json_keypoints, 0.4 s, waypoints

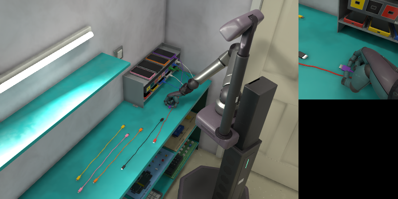R 467 81 796, -19 39 -90, 89 45 1, 4, tips 20 31 107, 19 57 108, 6 43 70, -10 41 62, -21 40 56. Base. Camera -711 1104 2165, 62 -45 -64, -58 -82 1
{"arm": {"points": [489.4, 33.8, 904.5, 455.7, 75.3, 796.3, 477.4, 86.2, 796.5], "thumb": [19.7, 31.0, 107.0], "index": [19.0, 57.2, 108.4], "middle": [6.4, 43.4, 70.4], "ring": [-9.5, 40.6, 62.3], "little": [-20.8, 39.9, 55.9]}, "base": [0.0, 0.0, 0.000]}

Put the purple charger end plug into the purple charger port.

{"arm": {"points": [490.1, 34.6, 933.7, 458.4, 77.2, 825.6, 476.3, 86.1, 825.7], "thumb": [17.8, 38.7, 103.1], "index": [20.2, 45.7, 103.4], "middle": [6.5, 43.4, 65.4], "ring": [-9.5, 40.6, 57.8], "little": [-21.1, 40.9, 52.7]}, "base": [0.2, 0.1, 0.000]}
